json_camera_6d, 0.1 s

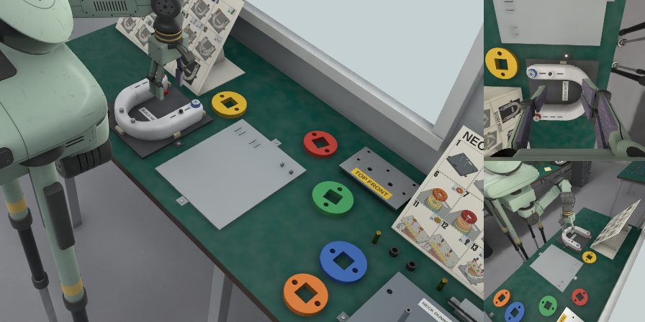R -186 -192 1436, -10 68 73, -71 46 -53, 60. Base. Camera 1093, 10 -68 -73
{"arm": {"position": [-0.186, -0.192, 1.436], "rotation": [0.696, 0.570, -0.436, -0.711, 0.462, -0.530], "gripper": 0.060}, "base": [0.000, 0.000, 0.000]}

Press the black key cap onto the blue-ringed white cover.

{"done": true}
